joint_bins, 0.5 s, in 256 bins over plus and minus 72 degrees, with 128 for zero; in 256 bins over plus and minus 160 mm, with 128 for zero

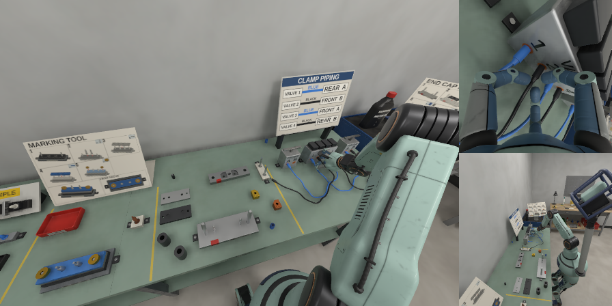R joints 53 44 100 101 32 -73, 470 -450 41, 70 -15 -70, 19 -90 38, 20, tips 0 -18 131, 16 9 133, -16 9 131. Torso joints 298. Base. Head -15 45. Camera 50 189 673, 68 -18 -71, -26 -97 0

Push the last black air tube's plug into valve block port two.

129 126 130 128 129 127 57 128 124 130 130 129 128 125 129 129 128 128 128 128 128 128
